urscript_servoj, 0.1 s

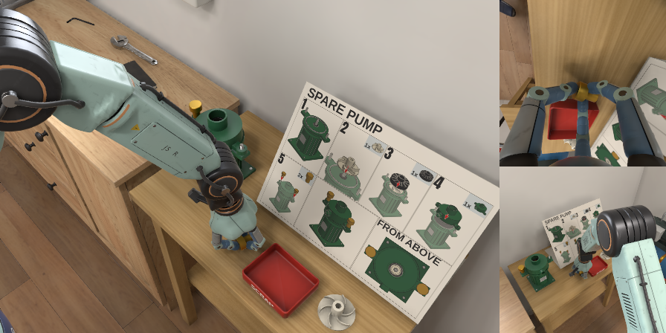R joints 8 37 101 4 23 -6, 521 -71 817, 17 -1 -99, 98 -8 17, 17, tips 0 -17 145, 14 8 145, -14 8 145. Torso joints 257. Camera 274 -511 1625, 34 56 -75, 84 -54 -2
servoj([0.1323, 0.6453, 1.7695, 0.0701, 0.4087, -0.1106])
rq_move(224)
set_thumb([0.000, -0.017, 0.145])
set_index([0.014, 0.008, 0.145])
set_middle([-0.014, 0.008, 0.145])
set_torso([0.257])

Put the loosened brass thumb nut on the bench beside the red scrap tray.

servoj([0.1167, 0.6094, 1.7740, -0.0059, 0.4311, -0.1565])
rq_move(251)
set_thumb([0.000, -0.004, 0.138])
set_index([-0.003, -0.002, 0.135])
set_middle([0.002, -0.001, 0.135])
